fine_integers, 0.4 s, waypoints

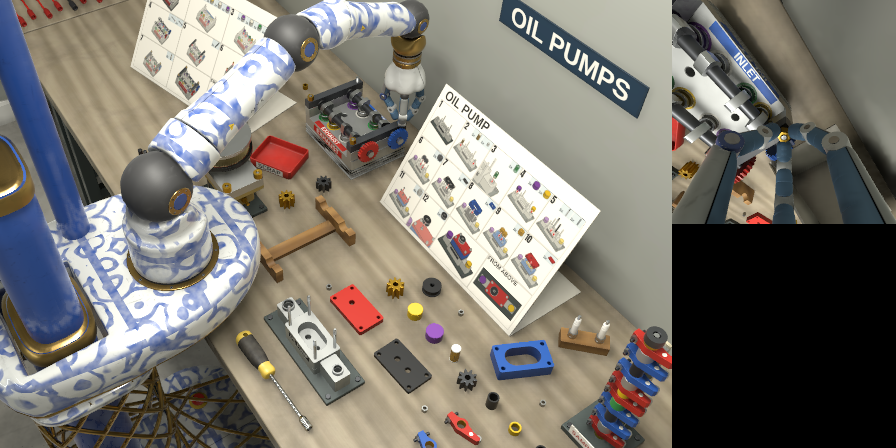R 678 147 116, 0 0 -100, 39 -92 0, 12, tips 0 -14 147, 11 8 147, -12 7 147. Base. Camera -187 -869 1236, 38 55 -74, 83 -56 1
67828,14657,11625,-30778,-6241,32,1205,0,-1377,14707,1146,768,14703,-1245,742,14725,0,0,0

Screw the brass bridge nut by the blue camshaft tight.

67715,14658,11807,-25709,-18050,28,2177,0,-1898,14614,1668,986,14588,-1675,959,14617,-9,5,6
